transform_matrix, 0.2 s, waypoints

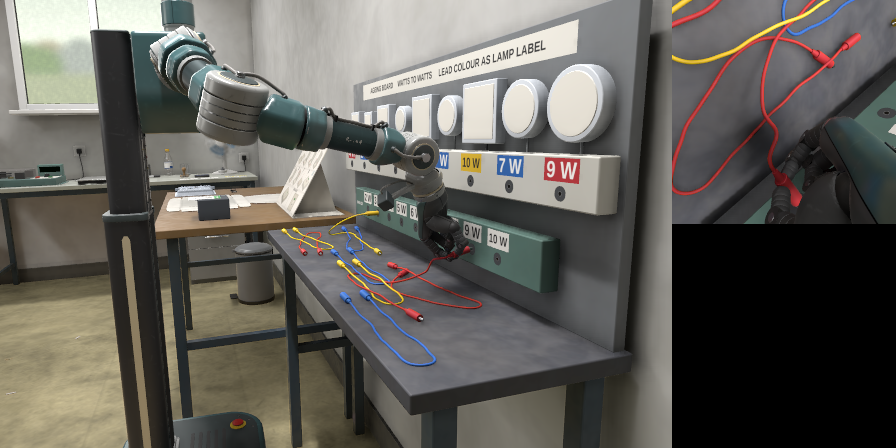R 560 -443 854, 62 -39 -68, -6 84 -54, 0, tips 19 36 105, 19 57 108, 7 45 62, -10 43 56, -22 42 51. Base. Camera 125 -1269 1085, 22 96 -18, 97 -23 -3
matrix: -0.786 -0.062 0.615 0.560 -0.375 0.839 -0.395 -0.443 -0.491 -0.541 -0.682 0.854; gripper: 0.000; thumb: 0.019 0.036 0.105; index: 0.019 0.057 0.108; middle: 0.007 0.045 0.062; ring: -0.010 0.043 0.056; little: -0.022 0.042 0.051
base: 0.000 0.000 0.000

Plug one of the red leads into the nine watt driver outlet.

matrix: -0.785 -0.042 0.618 0.563 -0.361 0.841 -0.402 -0.443 -0.503 -0.539 -0.676 0.857; thumb: 0.021 0.059 0.090; index: 0.023 0.035 0.091; middle: 0.007 0.046 0.062; ring: -0.010 0.044 0.056
